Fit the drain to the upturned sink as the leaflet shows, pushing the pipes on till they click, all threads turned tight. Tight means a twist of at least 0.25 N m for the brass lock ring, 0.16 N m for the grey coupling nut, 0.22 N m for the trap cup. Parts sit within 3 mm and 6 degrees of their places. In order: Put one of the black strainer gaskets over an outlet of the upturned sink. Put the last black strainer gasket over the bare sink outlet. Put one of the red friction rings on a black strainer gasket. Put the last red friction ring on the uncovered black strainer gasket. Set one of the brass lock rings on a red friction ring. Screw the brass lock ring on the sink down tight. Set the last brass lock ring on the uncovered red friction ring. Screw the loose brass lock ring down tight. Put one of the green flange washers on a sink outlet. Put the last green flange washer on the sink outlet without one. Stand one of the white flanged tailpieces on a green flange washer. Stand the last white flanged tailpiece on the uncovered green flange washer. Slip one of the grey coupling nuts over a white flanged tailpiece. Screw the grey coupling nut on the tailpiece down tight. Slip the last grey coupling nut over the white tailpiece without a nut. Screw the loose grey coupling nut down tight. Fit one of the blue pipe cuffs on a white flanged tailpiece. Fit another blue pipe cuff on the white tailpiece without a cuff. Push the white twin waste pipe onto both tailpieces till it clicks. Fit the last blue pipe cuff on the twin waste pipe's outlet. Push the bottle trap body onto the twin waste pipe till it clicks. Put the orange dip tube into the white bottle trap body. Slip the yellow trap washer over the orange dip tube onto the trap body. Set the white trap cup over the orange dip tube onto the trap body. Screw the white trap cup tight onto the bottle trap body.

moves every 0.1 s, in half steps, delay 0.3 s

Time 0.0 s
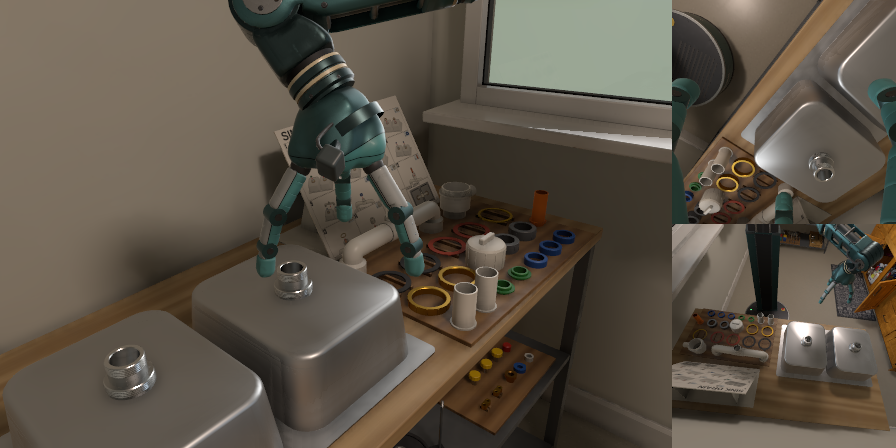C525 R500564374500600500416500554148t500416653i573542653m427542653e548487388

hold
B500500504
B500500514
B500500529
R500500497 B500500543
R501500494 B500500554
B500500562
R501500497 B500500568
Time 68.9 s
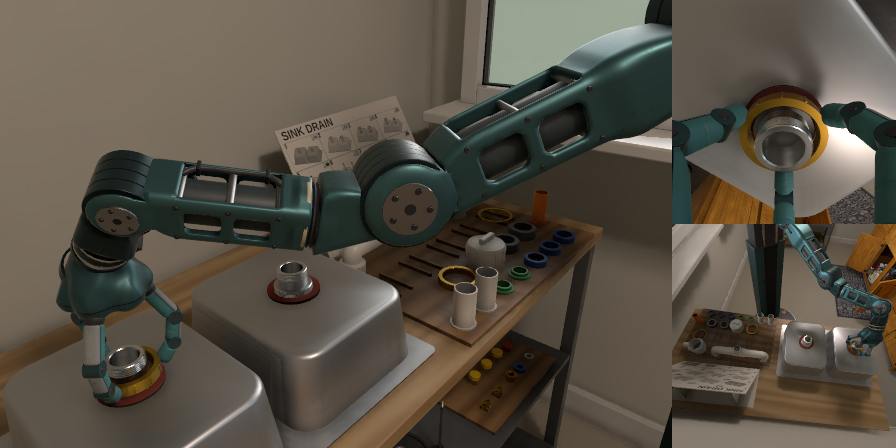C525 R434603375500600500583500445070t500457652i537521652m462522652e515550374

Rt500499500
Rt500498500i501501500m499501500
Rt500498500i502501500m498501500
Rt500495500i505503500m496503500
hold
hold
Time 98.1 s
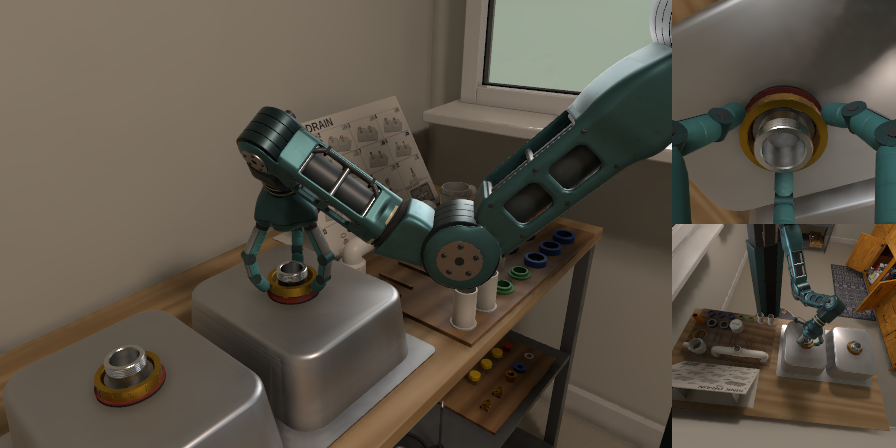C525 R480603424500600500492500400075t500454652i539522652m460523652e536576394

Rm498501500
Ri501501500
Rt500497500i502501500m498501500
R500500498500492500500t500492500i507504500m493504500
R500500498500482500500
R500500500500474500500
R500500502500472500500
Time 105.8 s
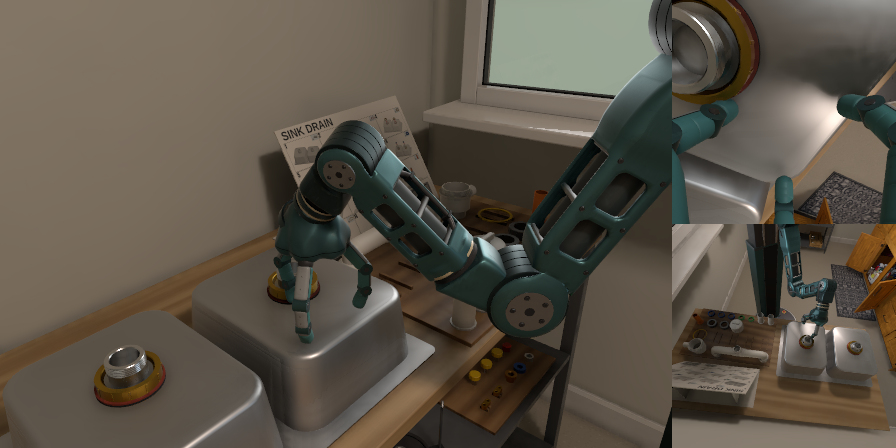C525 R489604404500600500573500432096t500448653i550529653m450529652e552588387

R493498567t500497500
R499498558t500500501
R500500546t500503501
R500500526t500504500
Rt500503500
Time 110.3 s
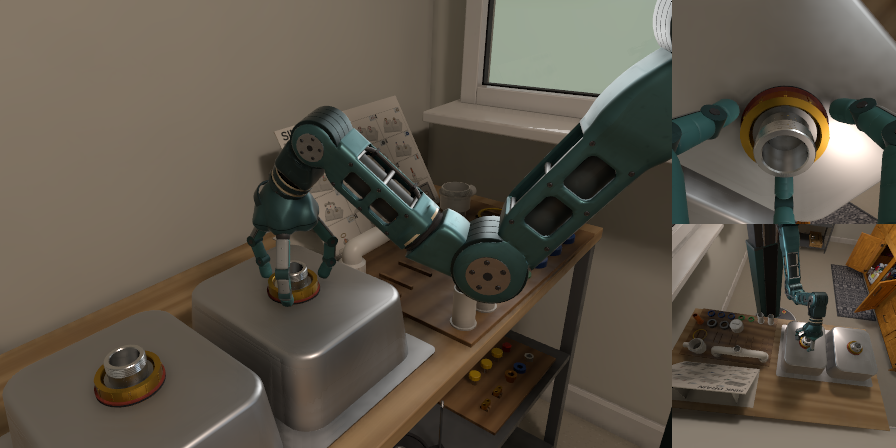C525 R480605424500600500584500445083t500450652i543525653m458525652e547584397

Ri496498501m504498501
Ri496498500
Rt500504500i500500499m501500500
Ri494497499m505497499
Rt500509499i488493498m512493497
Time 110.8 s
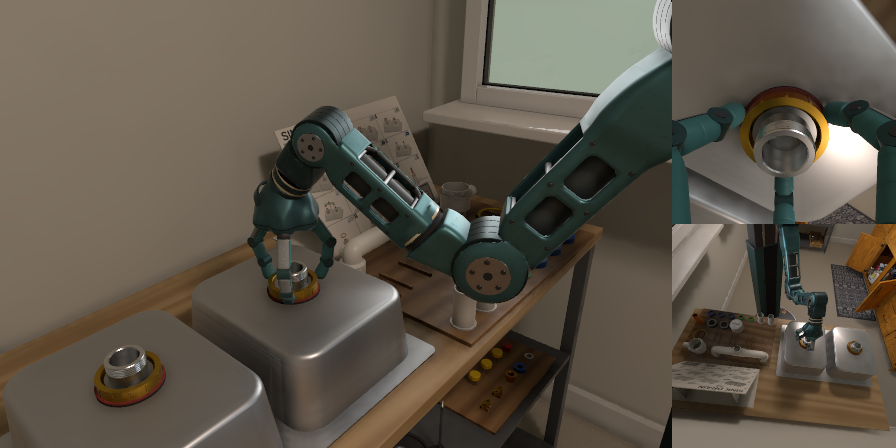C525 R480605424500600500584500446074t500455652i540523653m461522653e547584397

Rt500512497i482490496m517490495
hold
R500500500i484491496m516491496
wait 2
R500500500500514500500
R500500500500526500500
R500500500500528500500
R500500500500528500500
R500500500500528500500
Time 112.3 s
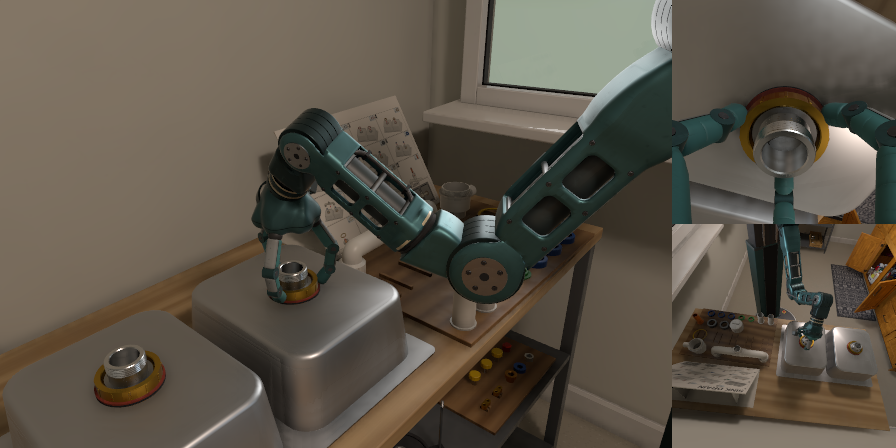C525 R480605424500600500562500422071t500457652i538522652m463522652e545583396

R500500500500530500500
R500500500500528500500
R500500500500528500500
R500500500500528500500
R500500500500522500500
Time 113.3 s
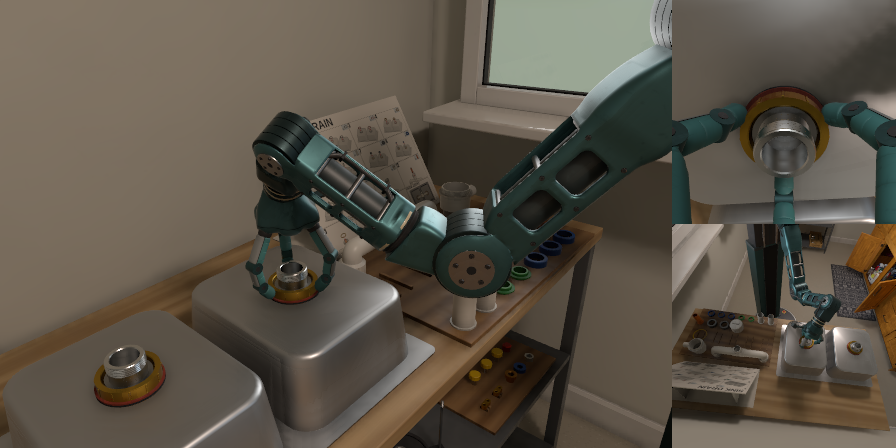C525 R480605424500600500521500402071t500456652i538522652m463521652e540579394

R500500500500512500500
R500500500500496500500
hold
hold
hold
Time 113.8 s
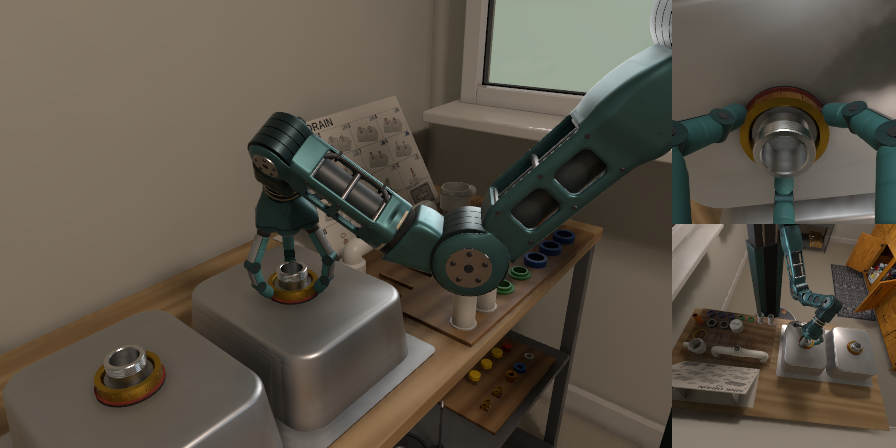C525 R480605424500600500515500401070t500457652i538522652m463521652e539579394

hold
R500500500500516500500
R500500500500530500500
R500500500500522500500
hold
hold
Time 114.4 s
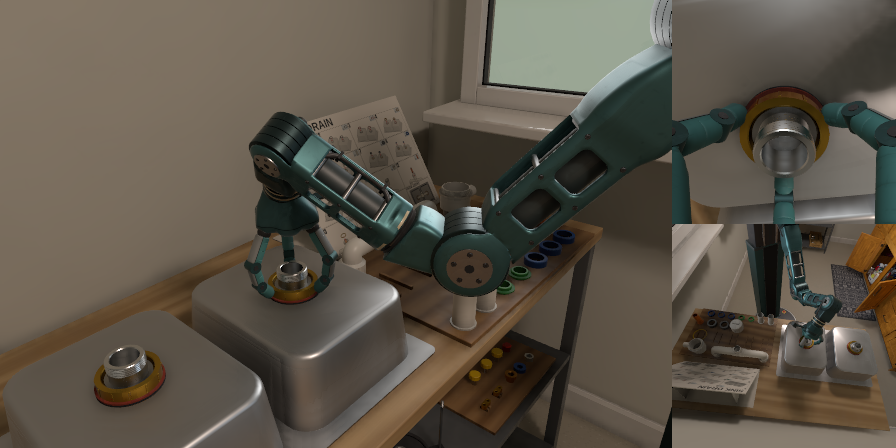C525 R480605424500600500513500401070t500457652i538522652m463521652e539579394

Rt500509499i488493498m511494498
Rt500503500i496498500m504498500
Rt500499500i501500500m499500500
Rt500499500
Rt500498500i501501500m499501500
Rt500498500i502501500m498501500
Rt500495500i505503500m494503500
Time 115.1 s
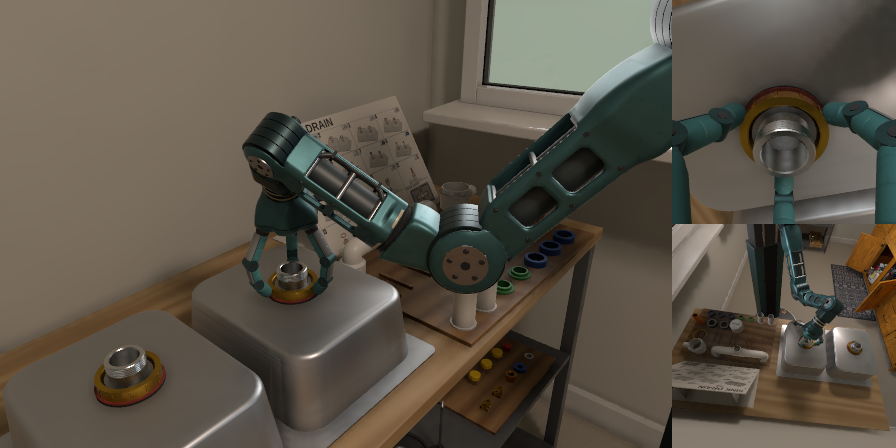C525 R480605424500600500504500400073t500455652i539523652m462522653e538578394

Ri504502500
hold
Rm499501500
hold
hold
R500484500
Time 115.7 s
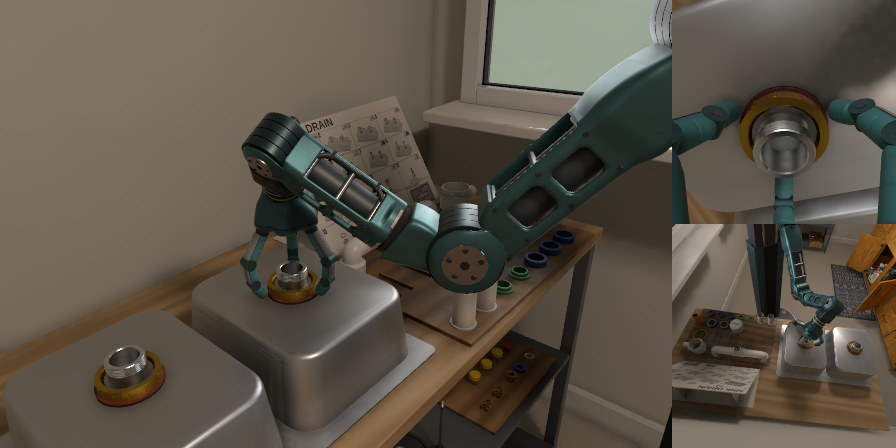C525 R480605424500600500503500400085t500450652i544525652m456525652e538578394

R500470500
R500466500
R500470500
R500482500
hold
hold
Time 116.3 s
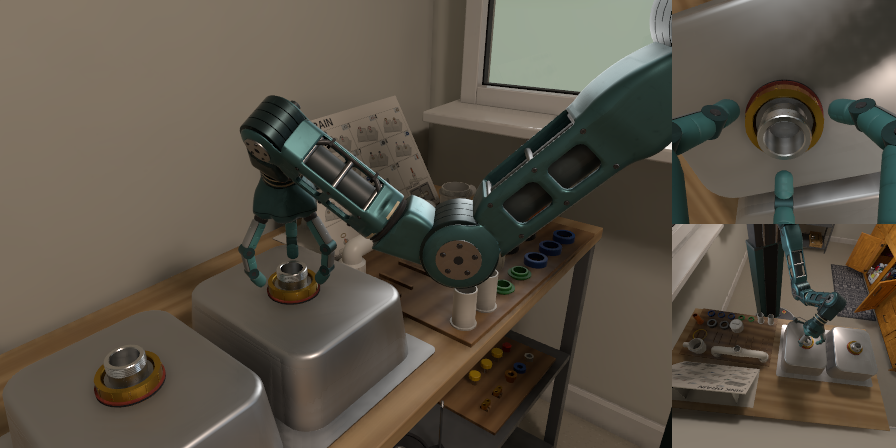C525 R480599424500600500504500400085t500449652i544525652m456525652e536576395

hold
Rt500498501i502501501m498501501
Rt500490503i509505502m491505502
Rt500479503i518511502m482511502
Rt500474500i524514500m476514500
Rt500477497i520511498m480511498
hold
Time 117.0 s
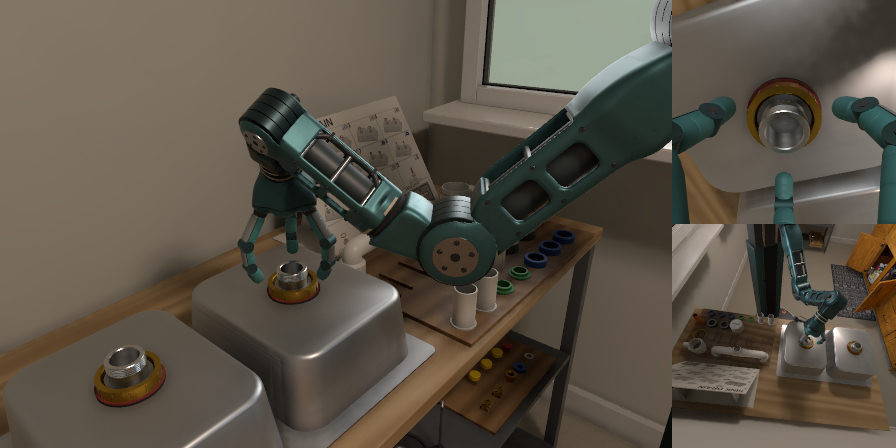C525 R480597424500600500504500400098t500442654i550529654m450529654e535575395

hold
Rt500499500
hold
hold
R510482503502500506500t500509500i496497500m504497500
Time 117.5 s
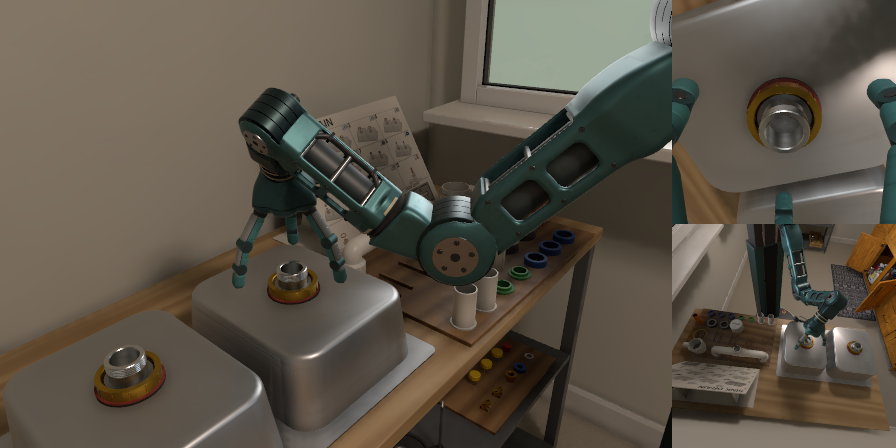C525 R480597424500600500504500400148t500415652i572542653m428542653e535575395

R523464508505500514500t500512500i491495500m509495500
R554466518507500515500t500511499i491495499m509495499
R585478529509500515500t500508499i491495499m509495499
R599492536507500511500t500505500i491495500m509495500
R602502540504502506500t500505500i490494500m510494500
R602508540504504500500t500505500i490494500m510494500
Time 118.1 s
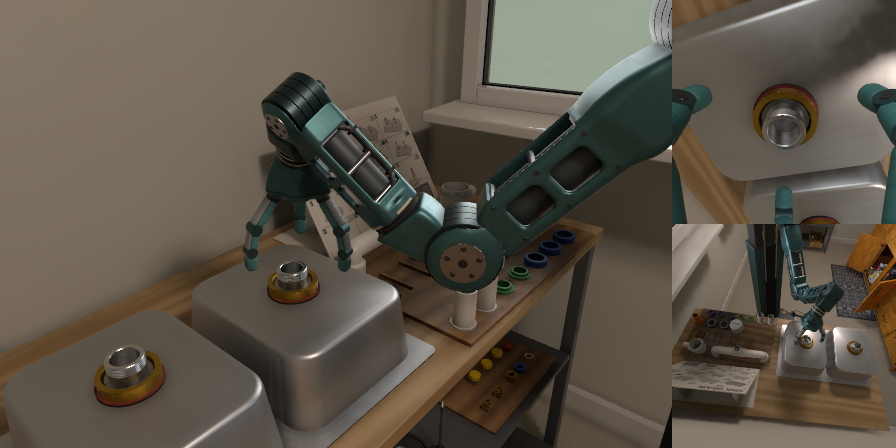C525 R486592427492600504503504400131t500427653i564537653m436537653e539579395

R599514538504506496500t500506500i490494500m510494500
R599518538501506494500t500507500i490494500m510494500
R599520538500508494500t500508500i490494500m510494500
R599522538499510492500t500509500i490494497m510494497
R597526538497512492500t500509500i490494492m510494492
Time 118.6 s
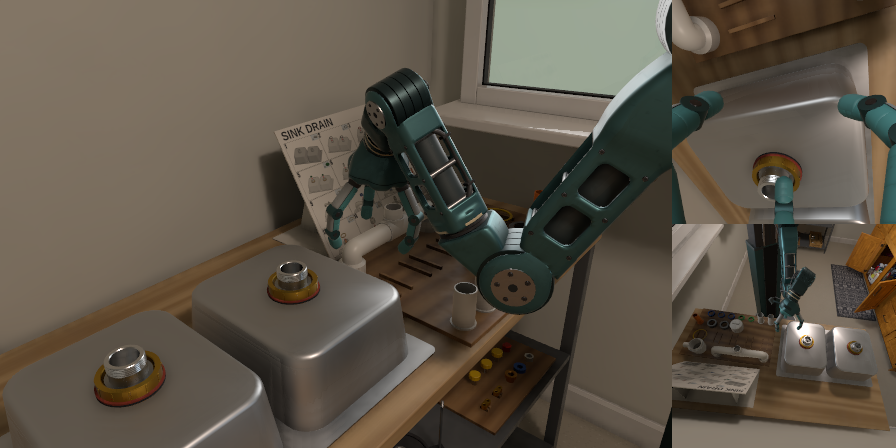C525 R513592437487599509500509400103t500436652i550529652m450529653e558589398

R595530536493514491500t500508500i490494488m510494488
R595534536491516489500t500510498i489494487m511494487
R595536536491516491500t500512492i496498493m504498493
R593540536491518493500t500512489i497498496m503498496
R589548535494518495500t500512487i498499499m502499499
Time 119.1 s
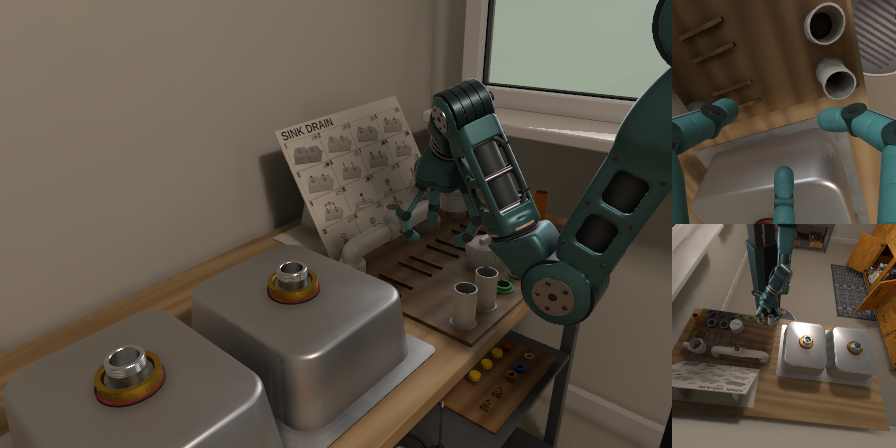C525 R541599447494600507491506401068t500450652i533519645m467519645e573594399

R585556533498516496500t500509494i500500499m500500499
R571568528500512498500t500502501i495497498m505497498
R554574520502510498500t500497501i499499500m501499500
R529564510502506500500t500500497
R506548503t500503496
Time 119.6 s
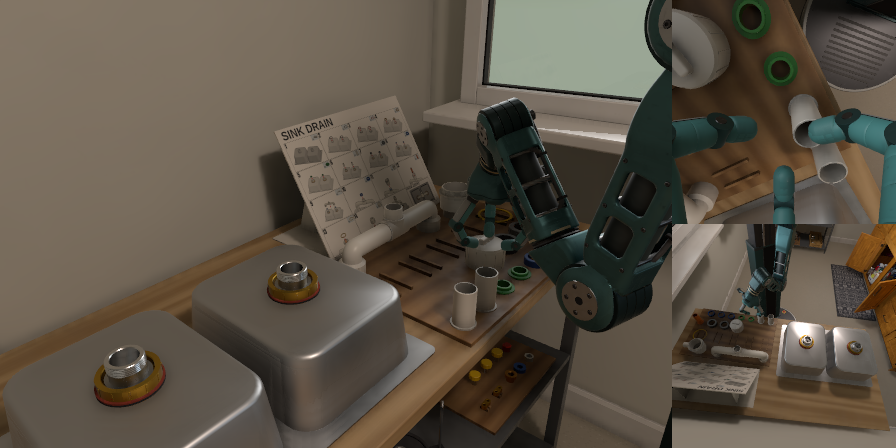C525 R566612457500600500475499403045t500469638i526515637m474515637e585596395

R498524500t500501498i498499499m502499499
Rt500503499i494496497m506496497
R500500500t500502499i500500499m500500499
Ri502501501m498501501
R500502500
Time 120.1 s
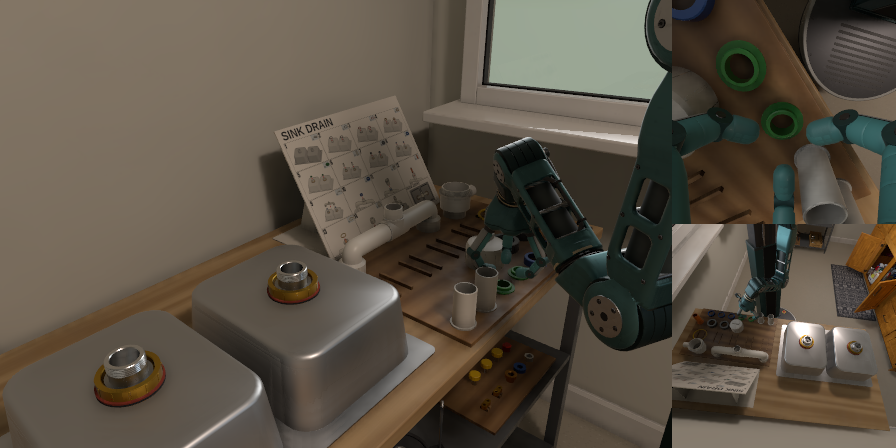C525 R573626460500600500471499404042t500469637i525514636m475514637e589598388

R498518500i502501501m498501501
R498534500
R500536498
R500530498
R500518500
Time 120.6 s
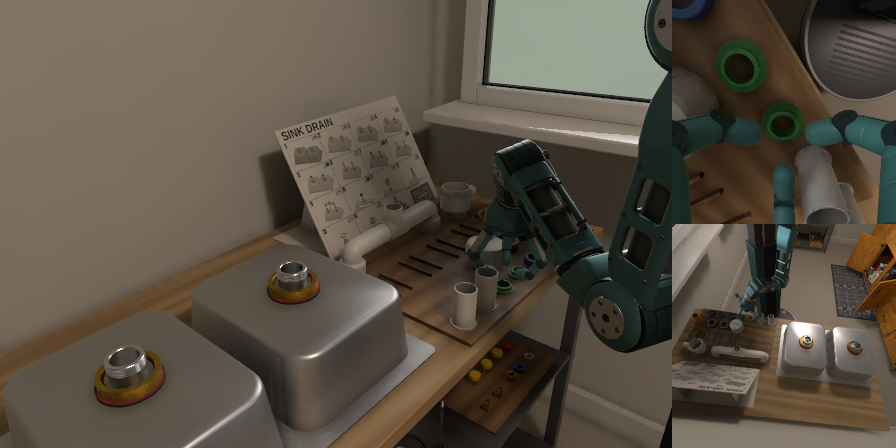C525 R573628460500600500471500404040t500471636i524514636m476514636e590598387

hold
hold
Rt500503500i498499500m502499500
Rt500505500i496498500m504498500
Ri496498500m504498500
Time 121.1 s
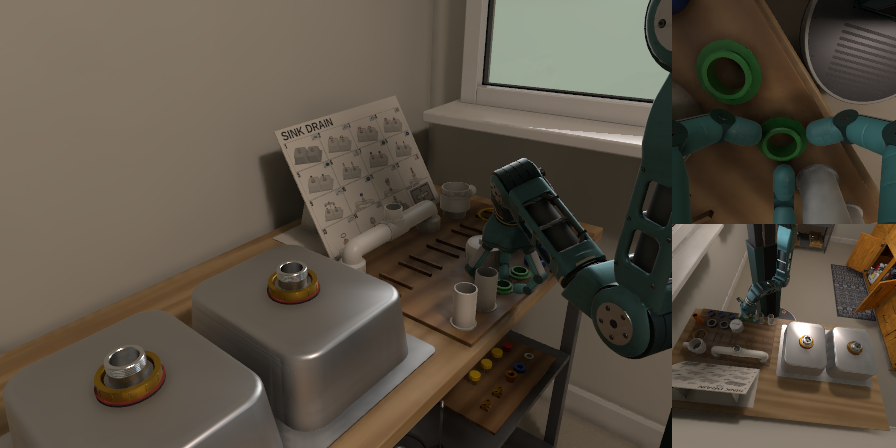C525 R573634460500600500471500404041t500472636i525514636m475514636e591598384

Rt500503500i496498500m504498500
Rt500502500i496498500m504498500
Rt500503500i496498500m504498500
Ri496498500m504498500
Rt500501500i498499500m502499500
Rt500500499i497499498m503498498
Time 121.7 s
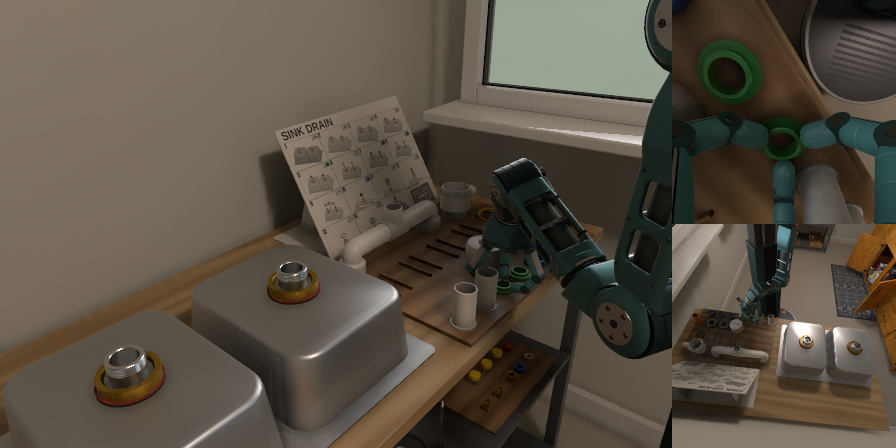C525 R573634460500600500471500404030t500477636i520511636m480511636e591598384

Rt500503498i495497496m505497496
Rt500504497i493496495m507496495
hold
hold
R500478500
R500452500
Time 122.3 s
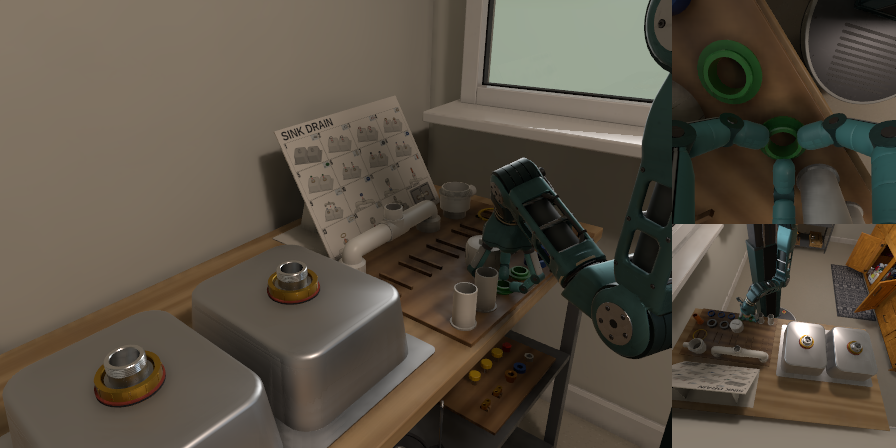C525 R573634460500600500471500404027t500478636i518511636m482511636e591598384

R500426500
R496410496500498498500
R470416482500490498500
R443430467498480500500
R426446454498474500500
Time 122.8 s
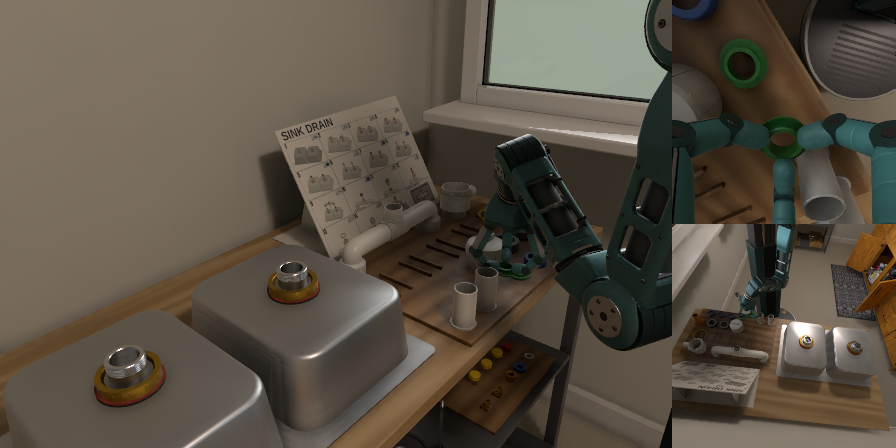C525 R573622460500600501471500404027t500478636i518511636m482511636e589598388

R415458449500470500500
R411468445500468502500
R411472445500466502500
R409474445502466502500
R409476445502468504500
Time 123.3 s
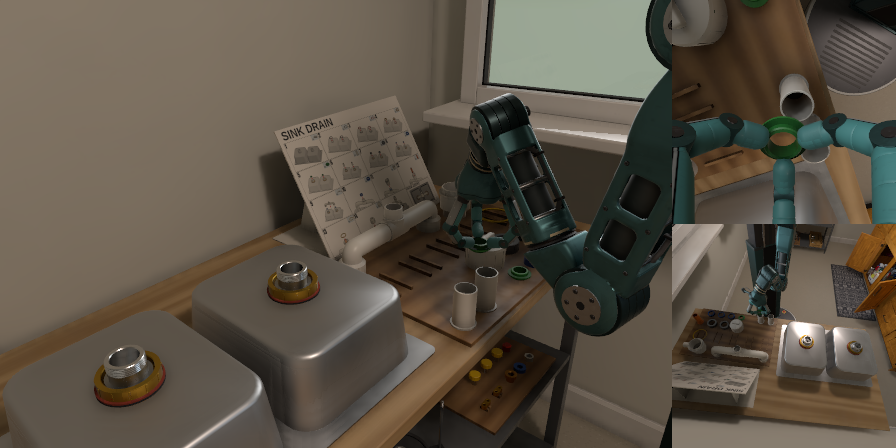C525 R555606449500600501493501400027t500478636i518511636m482511636e582596395

R409478443502468506500
R409478443502468506500
R409480445500472506500
R409480445500474504500
R409482445498474502500
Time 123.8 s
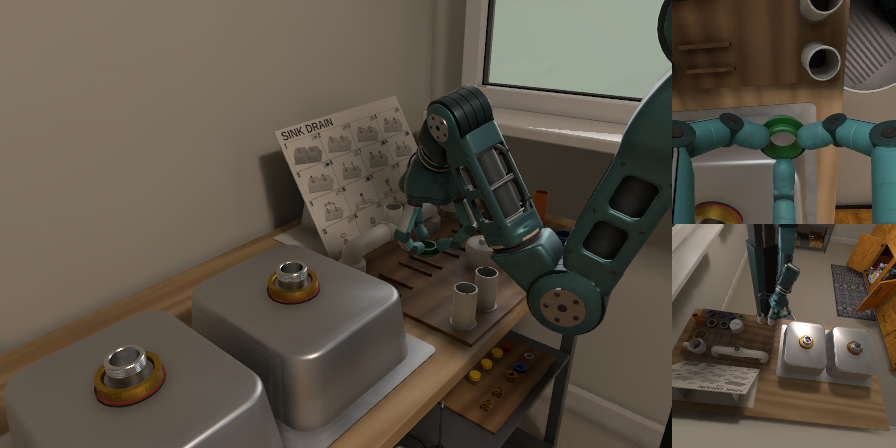C525 R531599433497600504524504403027t500478636i518511636m482511636e572595394

R407482445498476500500
R407484445498480498500
R409484443496482494500
R409484445496484494500
R409486445498484498500
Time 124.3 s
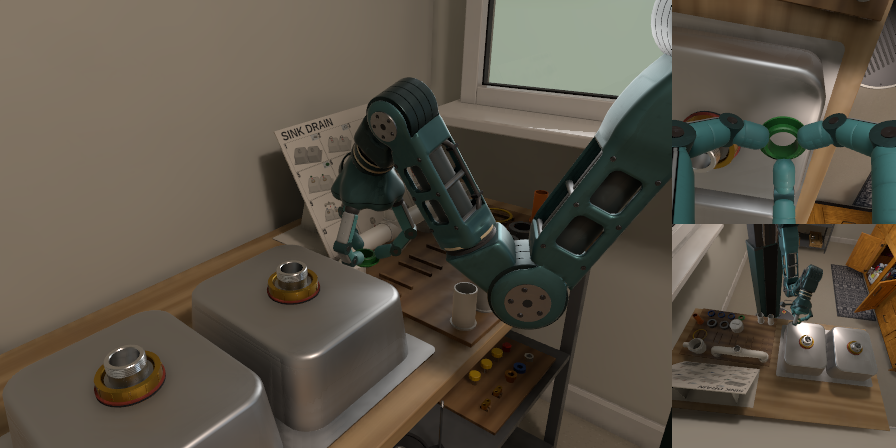C525 R505593418495600503546505411027t500478636i518511636m482511636e557590392

R407488443500486498500
R409488443500488498500
R409488445498488500500
R409490445498490502500
R407492445500492502500
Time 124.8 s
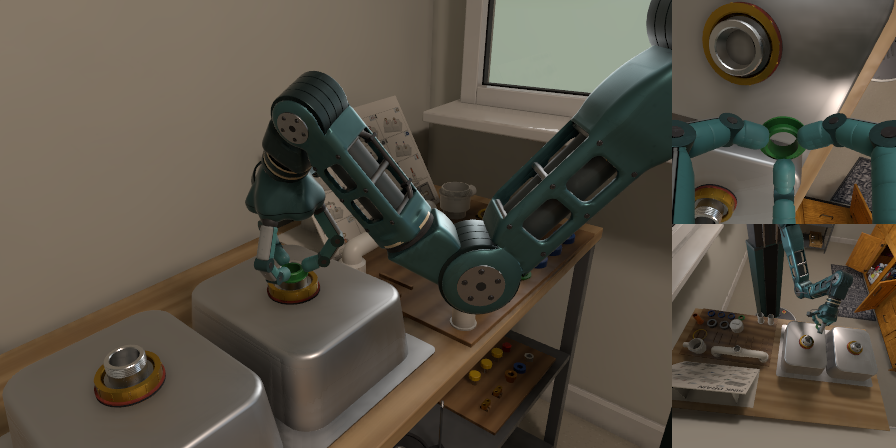C525 R480590403501600501559500419027t500478636i518511636m482511636e539580386

R407494445500494502500
R407498445500494502500
R409502445500494502500
R418508451
R426512458498498504500
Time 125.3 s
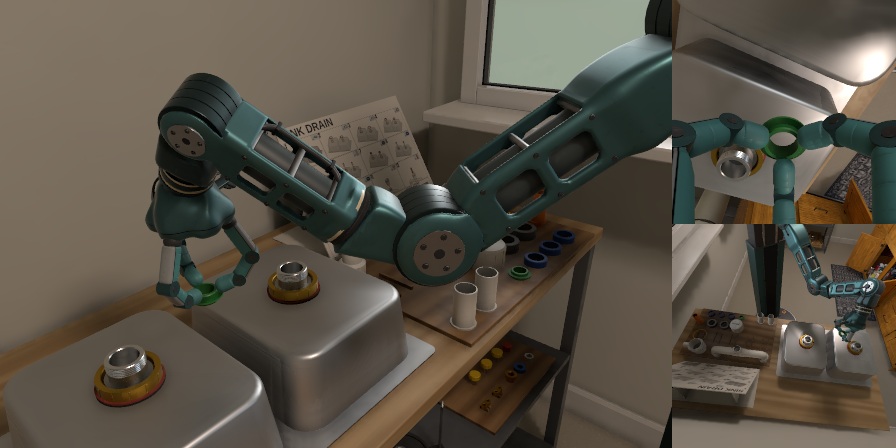C525 R455588387501600500565499424027t500478636i518511636m482511636e524565378

R443518469
R466526483
R485524493500500502500
hold
R498502500
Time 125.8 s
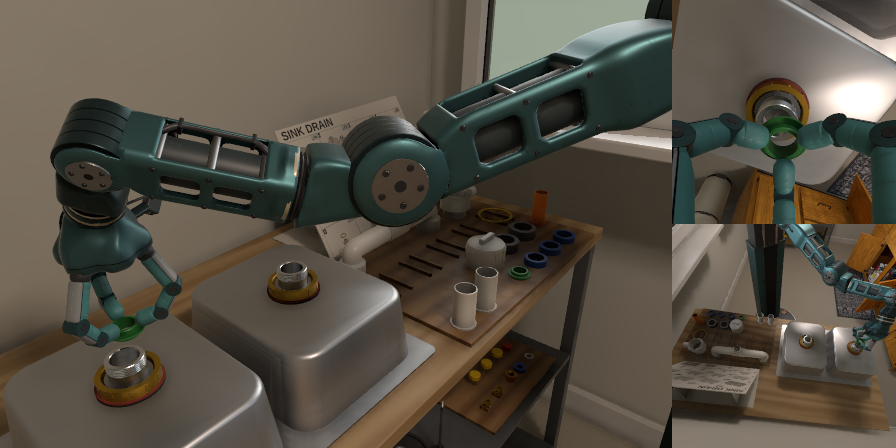C525 R436591375501600500568499426027t500478636i518511636m482511636e512543372

hold
hold
R500508502
R498520502
R500524500
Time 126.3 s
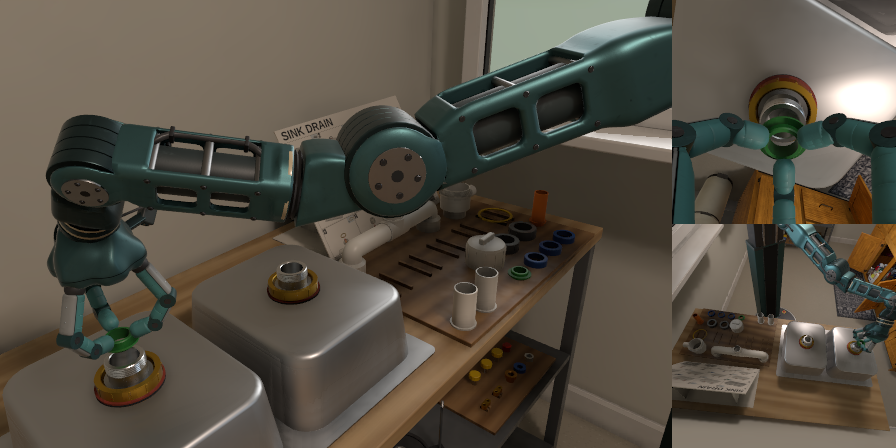C525 R435593375500600500568500426027t500478636i518511636m482511636e511541371

R500518500
R500514500
R500510500t500504498i494495496m506495496
R500506500t500502499i497498498m503498498
Rt500499500i500500501m500500501
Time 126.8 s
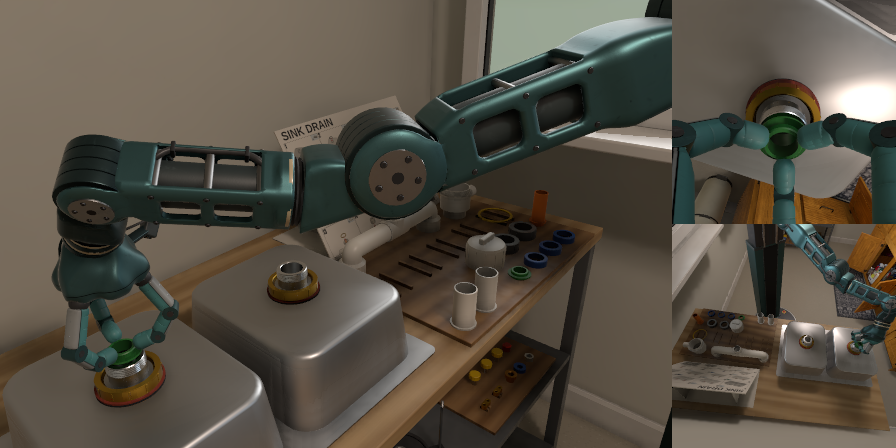C525 R435598375500600500568500426027t500478636i518511636m482511636e512541371

Ri501501500m499501500
Rt500498500i502501500m498501500
Rt500497500i503502500m497502500
Rt500493500i507504500m493504500
hold
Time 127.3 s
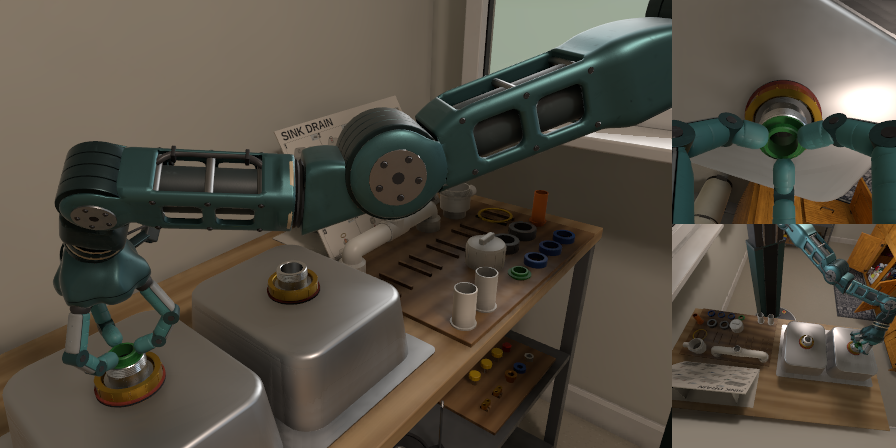C525 R434599375500600500568500426028t500477636i519511637m481511637e512541371

R500500500
hold
hold
hold
R500480500t500501501i499499500m501499500
R504464504t500500501i497499499m503498499
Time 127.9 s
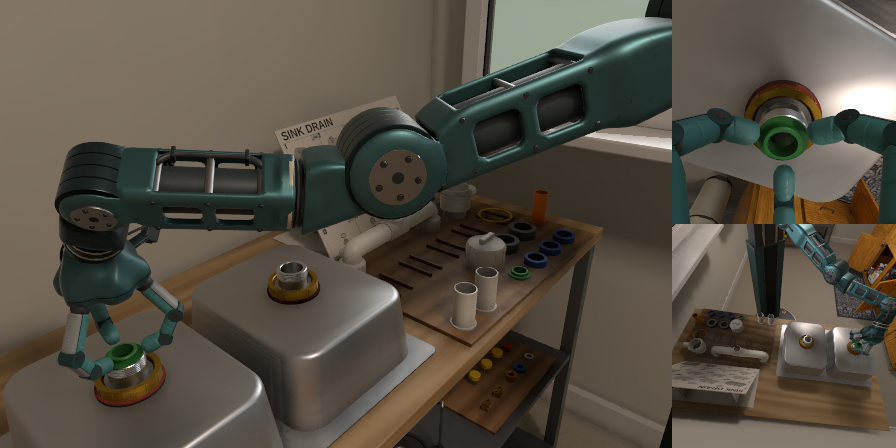C525 R434599375500600500568500426044t500469636i526515637m474515637e512541371

R523464516t500503498i494497497m506497497
R544474528t500501500i500500499m500500499
R559482537t500501500i502501501m498501501
R574488548
R585494555
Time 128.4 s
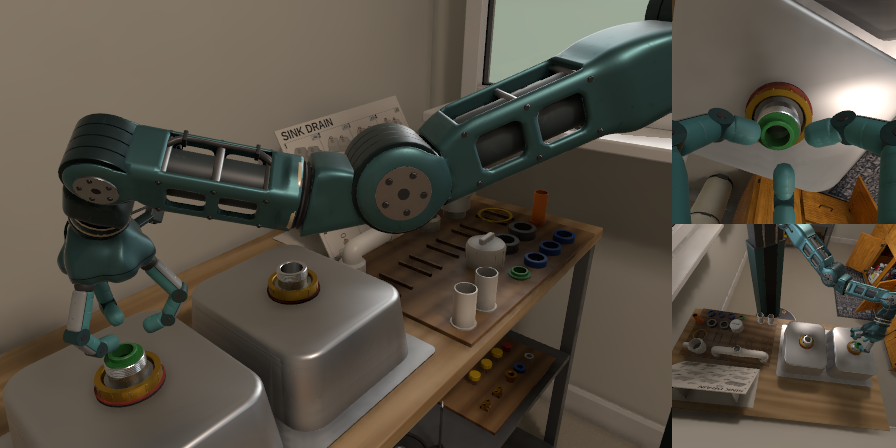C525 R438593377500600500568500426037t500471636i522513635m478513635e513545372

R589500557
R589504559500502498500
R589506559
R589506559500504498500
R589508559500506498500
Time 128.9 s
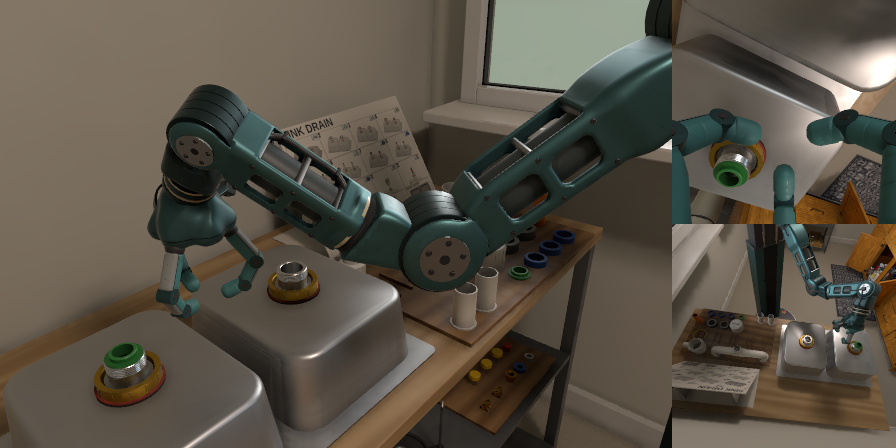C525 R459590391499600500568500426041t500471636i525514636m475514636e526567379

R587510557500508498500
R587512557502508498500
R589512559502510498500
R589512557500512498500
R587512557500512498500
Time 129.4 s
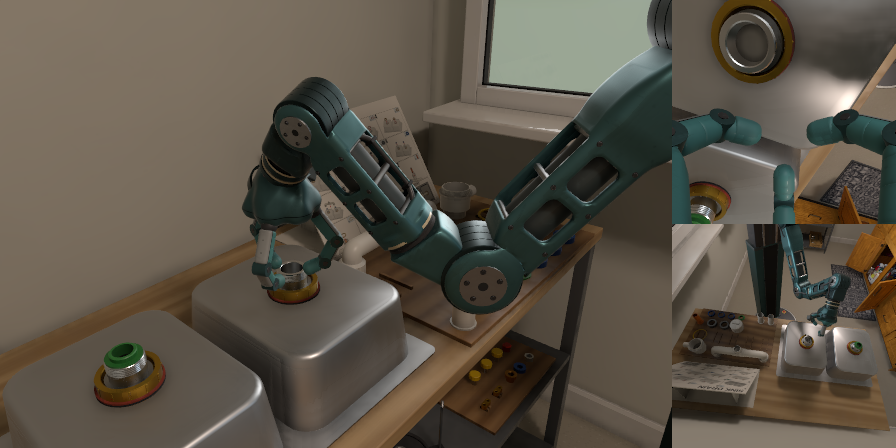C525 R483592406499600500564500423041t500471636i525514636m475514636e540580387

R587514557500514498500
R585516555500516498500
R585516555500518498500
R587516557502518498500
R587516557502520498500
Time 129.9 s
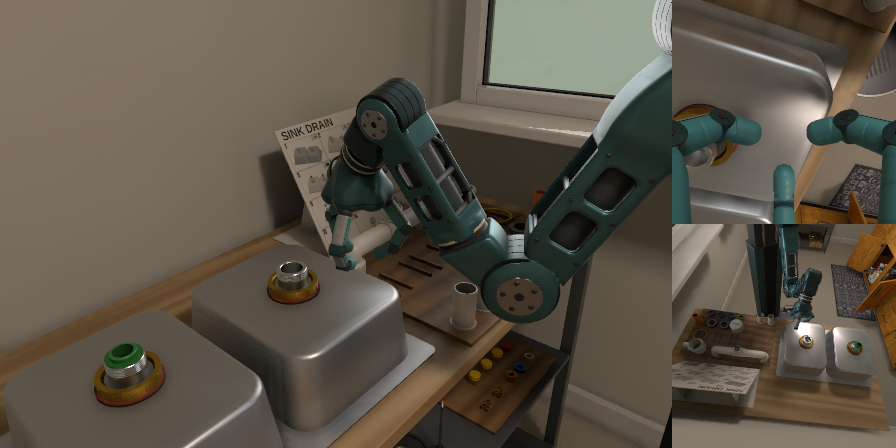C525 R508596422499600500554500416041t500471636i525514636m475514637e555589394

R585518555500522500500
R585520555500524500500
R585520555502526498500
R587522555502526498500
R585524555502526500500
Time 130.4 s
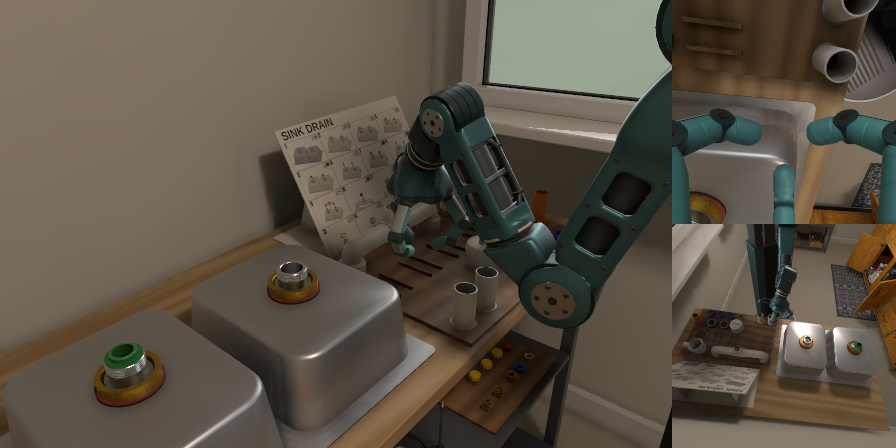C525 R532601438499600499537500407041t500471636i525514636m475514637e571594397

R585524555502526500500
R585526553500526498500
R585528555500524498500
R583532555502524498500
R581536554502522498500
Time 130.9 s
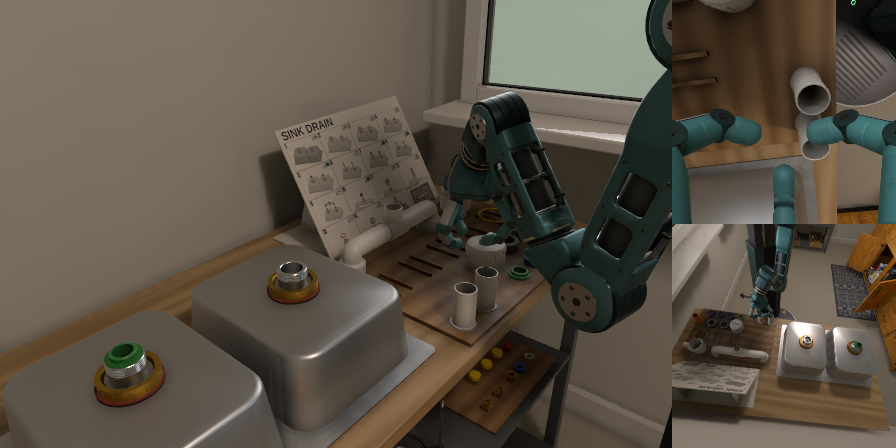C525 R556607453499600500512500401041t500471636i525514636m475514637e582596396

R578540550502520500500
R570548546502518500500
R557550537502514498500
R534546521
R513536509502502498500
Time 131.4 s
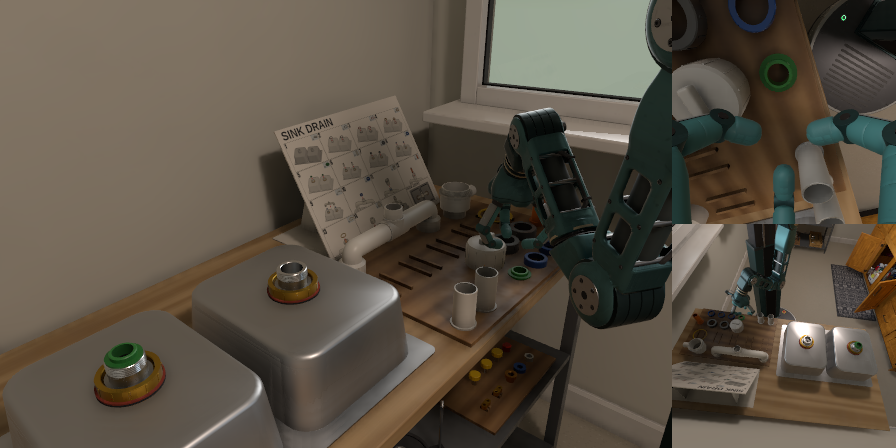C525 R578617467499600499491499400041t500471636i525514636m475514637e588596397

R502518502
hold
R500500500500500500500
hold
R500504502
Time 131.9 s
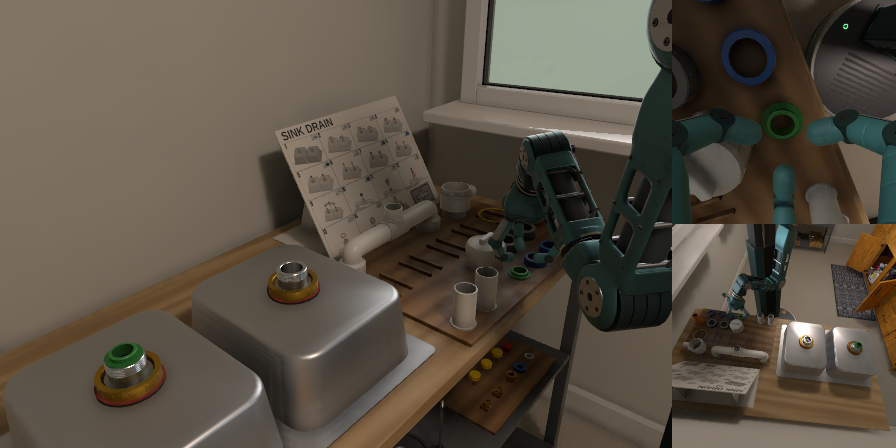C525 R585626472500600500486500401041t500471636i525514636m475514637e590597395

R498520502
R498536502
R498536500
R500526500
R500514500
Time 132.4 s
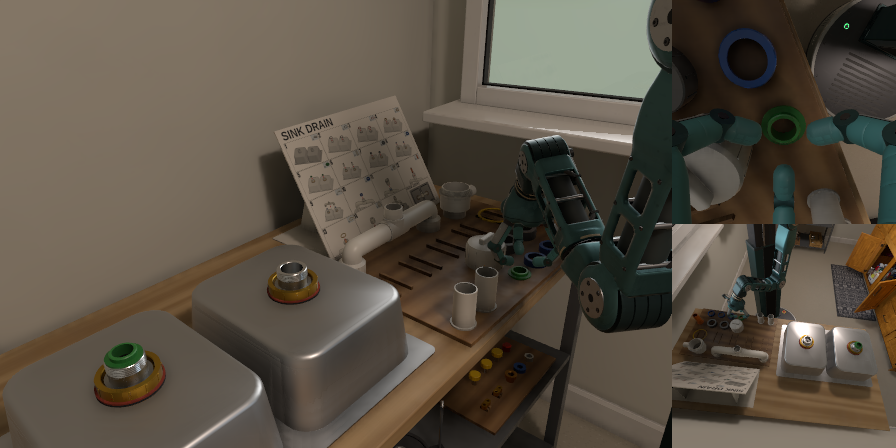C525 R585629472500600500486500401041t500471636i525514636m475514637e590597395

hold
hold
Rt500504500i497498500m503498500
Rt500505500i496498500m504497500
Rt500505500i496497500
Rt500503500i496497500m504497500
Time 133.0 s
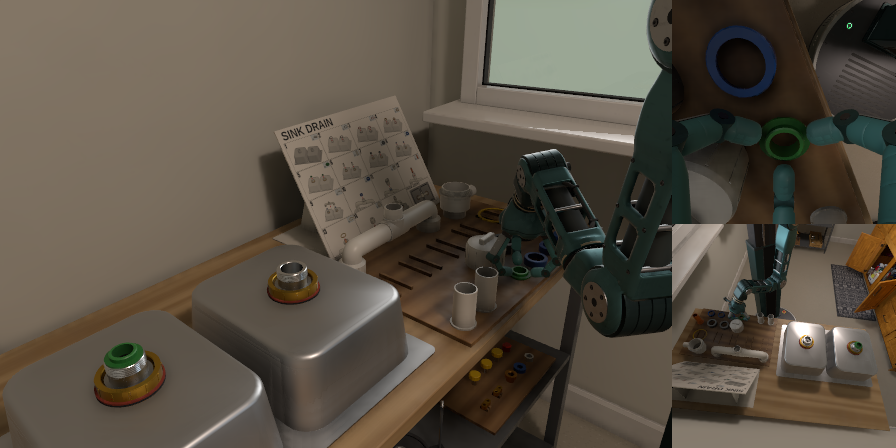C525 R585634472500600500486500401041t500471636i525514636m475514637e590597393

Rt500503500i496498500m504497500
Rt500503500i496497500m504497500
Rt500503500i496497500m504497500
Rt500500499i498499499m502499499
Rt500502498i496498497m504497497
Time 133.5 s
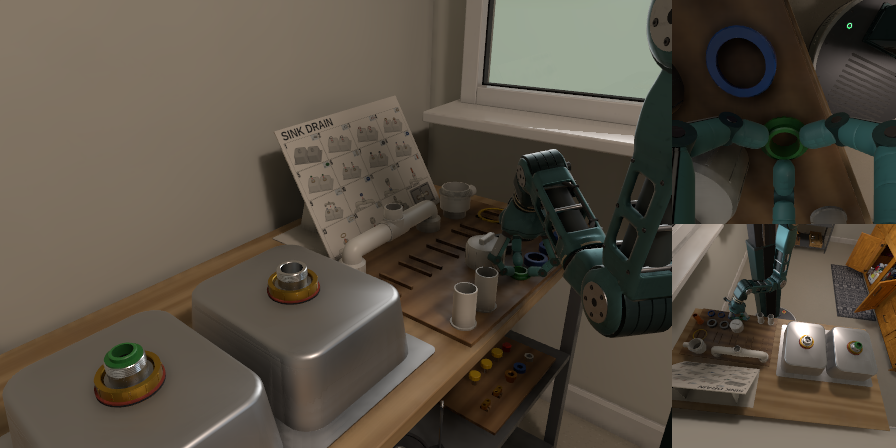C525 R585634472500600500486500401028t500478637i519511637m481511637e590597393

Rt500504497i493496495m507496495
Rt500505497i493496495m507496495
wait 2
R500480500
R496458498
R481436492500498500500
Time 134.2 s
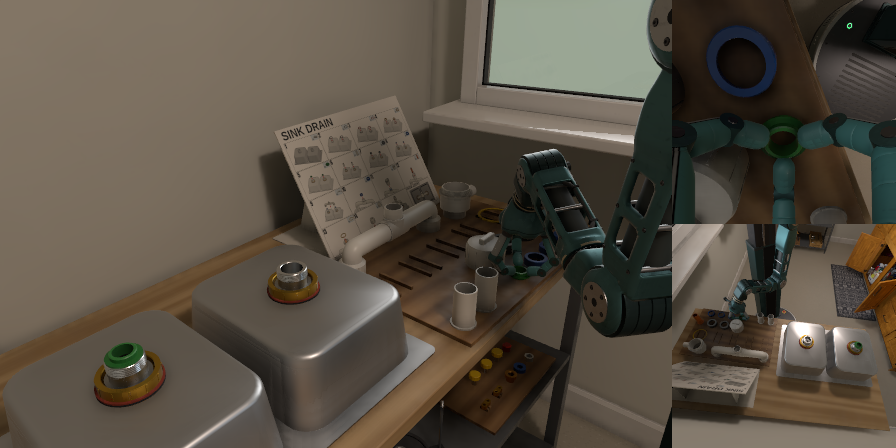C525 R585634472500600500486500401027t500478637i519511637m482510637e590597393

R462424483500496500500
R442428475500492500500
R427438466498488500500
R419446463498486500500
R417452463498486500500
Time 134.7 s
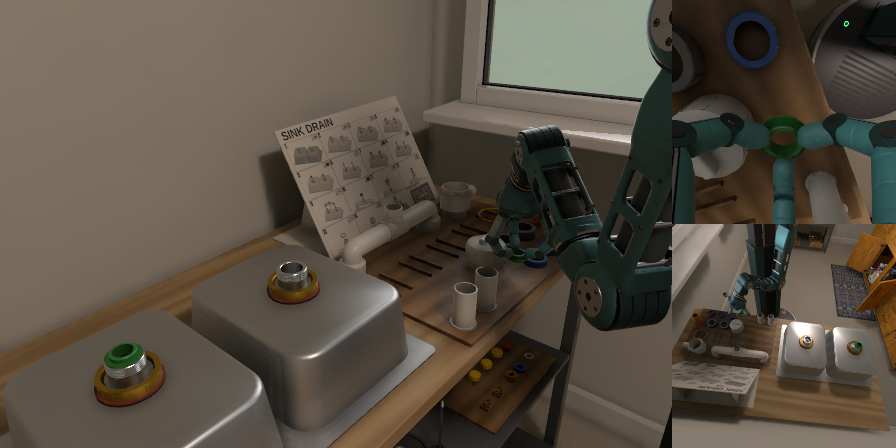C525 R580621470500600501488501401027t500478637i519511637m482510637e589597396

R414456461498486500500
R412460459500486502500
R410462459500484502500
R410464459500484502500
R412468459500486502500
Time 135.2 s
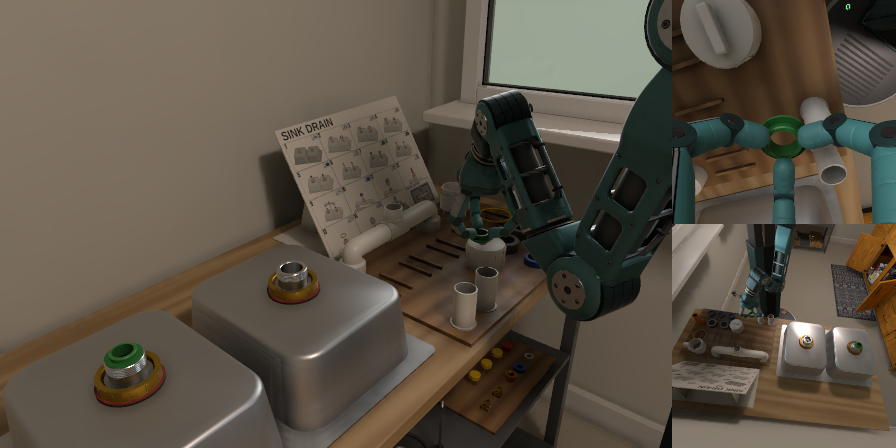C525 R559606460501600500500500400027t500478637i519511637m482510637e581595401

R410470459502486504500
R410472459502486504500
R410474457502488506500
R408474457502490506500
R406476458502490506500
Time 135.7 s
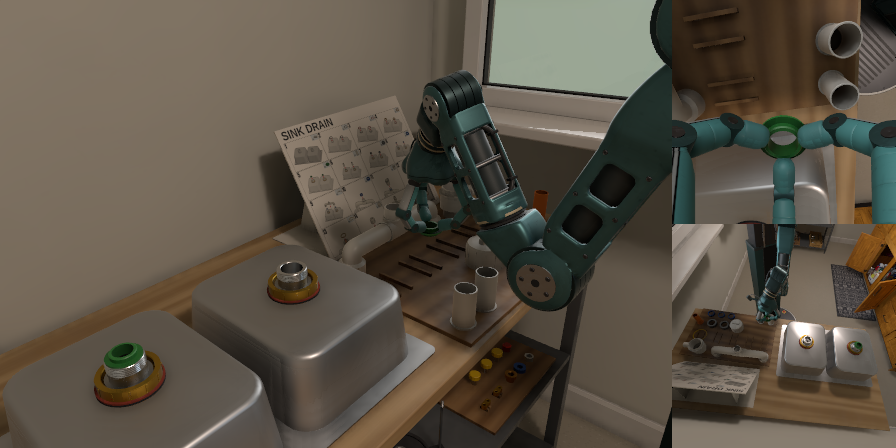C525 R534597449499600502514502401027t500478637i519511637m482510637e567592403

R406480458500492504500
R408484459498494500500
R406486460496496496500
R406492458496496496500
R410502459496498496500
